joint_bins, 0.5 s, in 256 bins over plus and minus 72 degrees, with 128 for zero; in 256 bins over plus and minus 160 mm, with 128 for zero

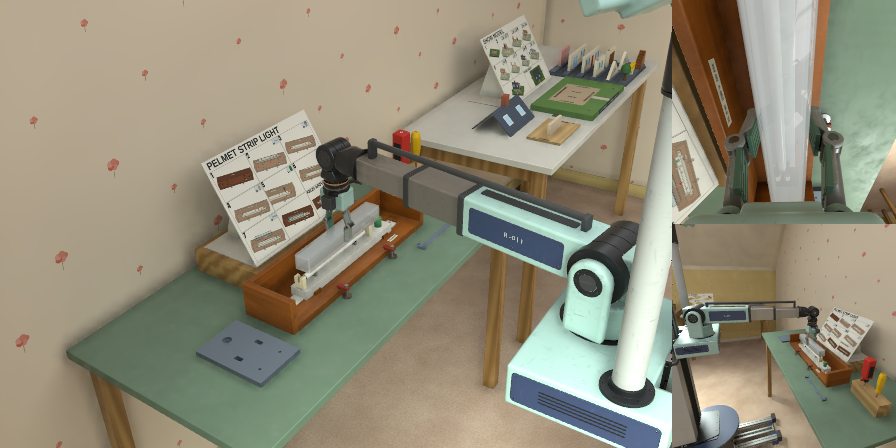R joints 10 90 135 136 0 -90 80, 772 -123 127, 1 -1 -100, -100 0 -1, 45. Torso joints 661. Base. Camera -223 1178 1107, 53 -68 -50, -81 -59 -5

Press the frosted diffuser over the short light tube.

127 127 130 130 128 129 129 94 128 128 128 128
